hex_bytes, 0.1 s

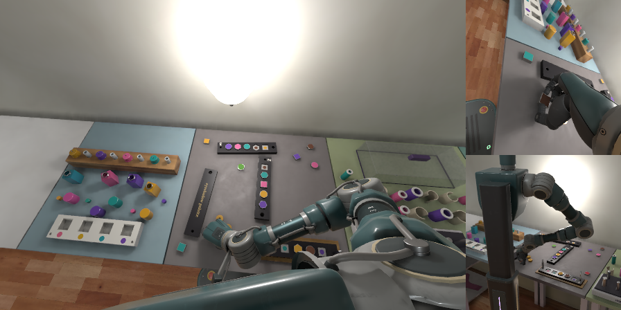R -65 753 99, 0 100 -1, -82 0 57, 11, tips 17 29 106, 18 66 107, 6 43 68, -10 40 61, -21 39 55. Base. Camera 753, 0 85 52, 100 0 0

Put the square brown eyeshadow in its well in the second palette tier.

7F97FF7A2800800800FFF8048127F88008008008008007F4800800800800800800800800800
